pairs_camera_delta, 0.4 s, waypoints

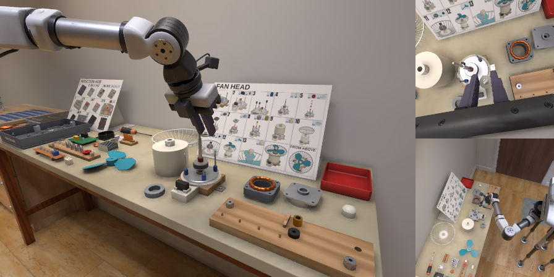R -5 -23 553, 30 68 67, 84 15 -52, 22. Base. Camera 1140, -3 -95 -32

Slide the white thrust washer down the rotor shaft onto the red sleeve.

position x=-31 y=-36 z=+31 rotation rx=+0.0 ry=-0.1 rz=+0.0 grip=-2 | base forward=+0 left=+0 turn_left=+0.0
